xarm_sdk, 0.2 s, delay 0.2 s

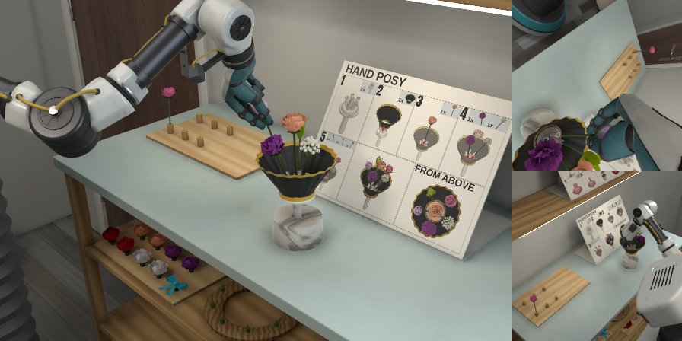R 467 -604 238, 41 -43 -80, 14 90 -41, 3, tips 15 36 124, 24 50 124, 6 58 125, -10 40 63, -21 39 57. Base. Camera -349 -1436 702, 62 65 -44, 71 -70 -5
arm.set_servo_cartesian([467.2, -603.7, 237.7, -152.6, 25.8, -176.3])
arm.set_gripper_position(26)
arm.move_thumb(15.4, 35.9, 124.2)
arm.move_index(23.8, 50.2, 124.4)
arm.move_middle(5.8, 57.6, 125.4)
arm.move_ring(-9.6, 40.2, 62.9)
arm.move_little(-21.4, 39.4, 56.9)
base.move(0.0, 0.0, 0.0)

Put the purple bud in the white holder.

arm.set_servo_cartesian([465.1, -606.9, 233.6, -152.8, 25.0, -176.9])
arm.set_gripper_position(0)
arm.move_thumb(14.6, 37.4, 124.4)
arm.move_index(23.8, 50.1, 124.4)
arm.move_middle(6.5, 54.7, 124.3)
arm.move_ring(-9.7, 40.3, 63.7)
arm.move_little(-21.0, 39.4, 57.3)
base.move(0.0, -0.1, 0.0)
